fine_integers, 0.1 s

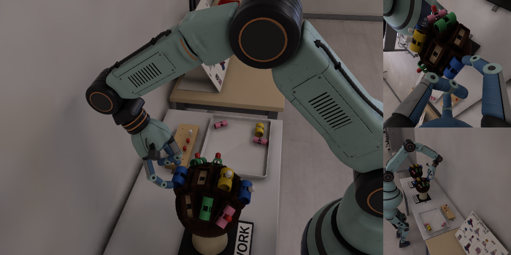R 409 -31 259, -53 0 -85, 85 1 -53, 58, tips 0 29 102, 36 21 147, -35 21 147. Base. Camera 223 491 867, 21 -73 -65, -97 -23 -5
40887,-3134,25853,-18988,-19134,5422,5830,0,2881,10179,3598,2094,14705,-3533,2081,14653,0,0,0

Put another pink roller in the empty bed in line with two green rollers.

41877,-3417,27253,-18990,-19137,5419,5869,0,2879,10265,3565,2062,14709,-3493,2047,14653,-1,-7,0
